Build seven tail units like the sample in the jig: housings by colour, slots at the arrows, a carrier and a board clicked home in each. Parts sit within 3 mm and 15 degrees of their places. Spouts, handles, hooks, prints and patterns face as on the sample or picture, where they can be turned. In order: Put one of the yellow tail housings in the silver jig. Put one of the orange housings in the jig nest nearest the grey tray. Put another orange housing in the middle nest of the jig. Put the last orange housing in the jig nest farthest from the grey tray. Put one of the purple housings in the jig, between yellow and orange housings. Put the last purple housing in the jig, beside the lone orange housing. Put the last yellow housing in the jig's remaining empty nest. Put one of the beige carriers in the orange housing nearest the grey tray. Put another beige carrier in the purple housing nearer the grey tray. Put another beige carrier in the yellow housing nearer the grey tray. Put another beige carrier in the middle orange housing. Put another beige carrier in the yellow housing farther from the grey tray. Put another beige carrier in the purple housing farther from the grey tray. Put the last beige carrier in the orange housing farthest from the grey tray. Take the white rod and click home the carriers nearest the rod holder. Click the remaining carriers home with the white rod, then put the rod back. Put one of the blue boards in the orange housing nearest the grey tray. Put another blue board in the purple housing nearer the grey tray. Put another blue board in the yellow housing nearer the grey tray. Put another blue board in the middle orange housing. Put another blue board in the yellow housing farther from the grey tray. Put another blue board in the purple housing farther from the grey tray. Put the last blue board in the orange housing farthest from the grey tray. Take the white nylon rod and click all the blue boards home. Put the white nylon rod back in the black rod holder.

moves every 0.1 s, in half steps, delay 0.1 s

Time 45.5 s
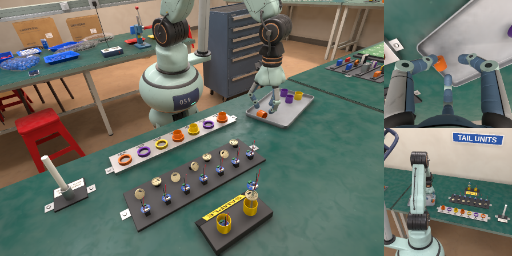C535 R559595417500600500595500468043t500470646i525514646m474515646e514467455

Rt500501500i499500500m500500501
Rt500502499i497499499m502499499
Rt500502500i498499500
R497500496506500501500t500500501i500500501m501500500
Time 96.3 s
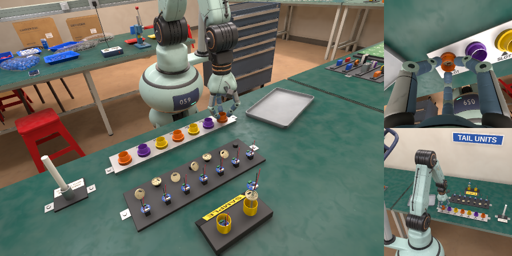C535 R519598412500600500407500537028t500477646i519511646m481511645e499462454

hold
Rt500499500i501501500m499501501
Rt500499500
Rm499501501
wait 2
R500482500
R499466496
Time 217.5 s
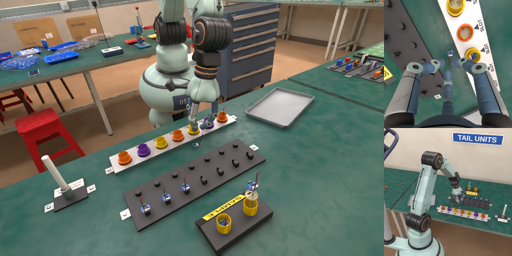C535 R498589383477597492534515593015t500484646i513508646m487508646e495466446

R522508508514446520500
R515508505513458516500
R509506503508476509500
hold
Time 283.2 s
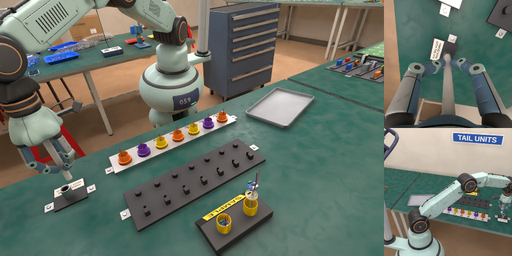C535 R414582341501600501531501405010t500487646i511507647m489506646e448499417

hold
R500500498498500502500
hold
R502502500
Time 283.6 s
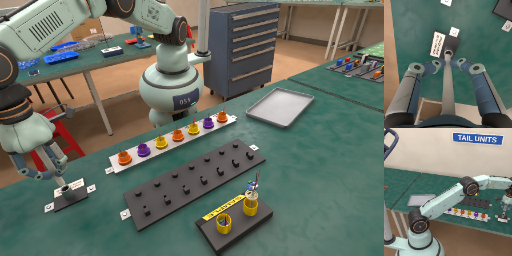C535 R411583339500600500531500405010t500487646i511507647m489506646e447503416

R502510500
R504520497
R502528498
R500532500
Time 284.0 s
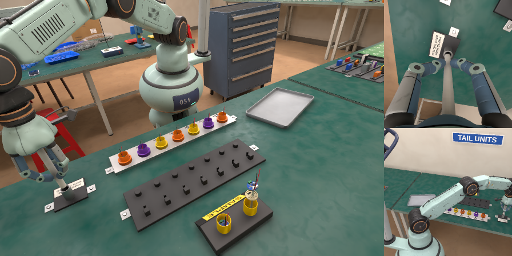C535 R412586339500600500531500405010t500487646i511507647m489506646e447504416

R500534500
R500530500
R500522500
R500516500
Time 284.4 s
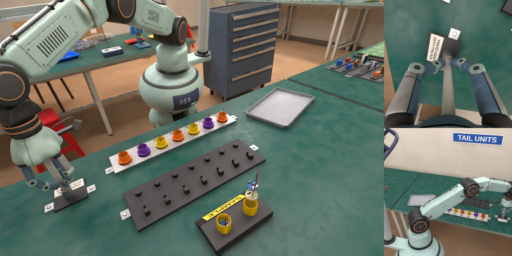C535 R412593339500600500531500405010t500487646i511507647m489506646e446506415

hold
hold
R502500500
hold
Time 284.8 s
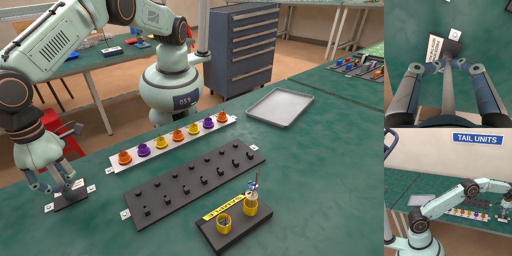C535 R412595339500600500531500405010t500487646i511507647m489506646e446507414

R500500500t500503499i496498498m504498498
Rt500501499i499499499m501499499
Rt500499500i501501500m499501500
Rt500497500i503502500m497502500
Rt500495500i504503500m496503500
Rt500491500i508504500m493504500
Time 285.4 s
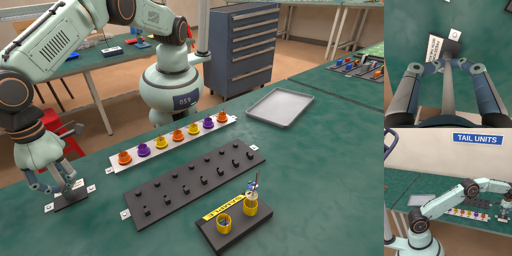C535 R412595339500600500531500405013t500485646i512508647m487507647e446507414

Rt500494500
hold
Rt500499500
Rm499501500
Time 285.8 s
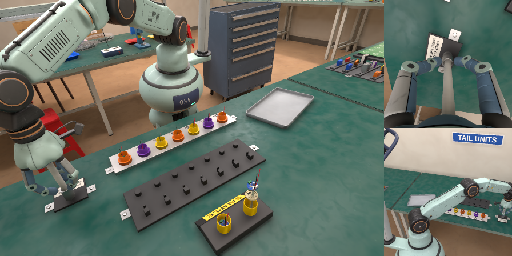C535 R412595339500600500531500405028t500478646i519511647m481511647e446507414

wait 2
R500500500
hold
R500496500
R500482500
R500464500
R500440500
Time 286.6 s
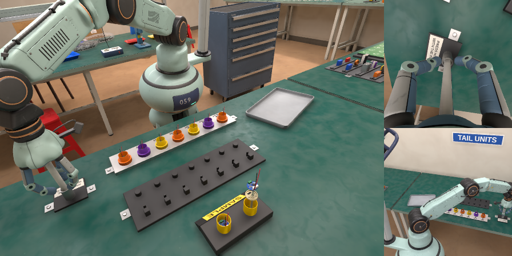C535 R412593339500600500531500405030t500477646i520512647m480512647e447506415

R500420500
R500406500
R500402502t500494500i505503500m495503500
R504416511t500485500i513507500m487507500
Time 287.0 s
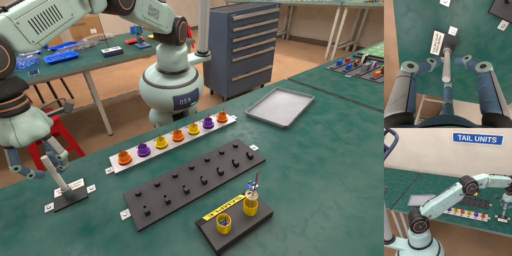C535 R412577339500600500531500405030t500477646i520512647m480512647e447501417

R508436523
R511450527m491505500
R510462525
R507480515
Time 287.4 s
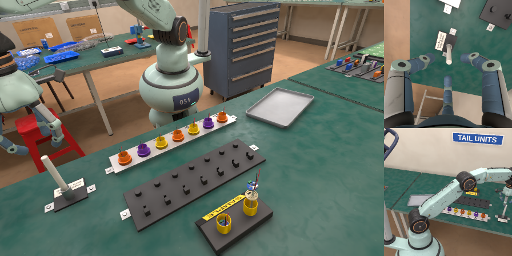C535 R413560343500600500531500405058t500462647i532518647m468518647e450490423

hold
hold
hold
hold
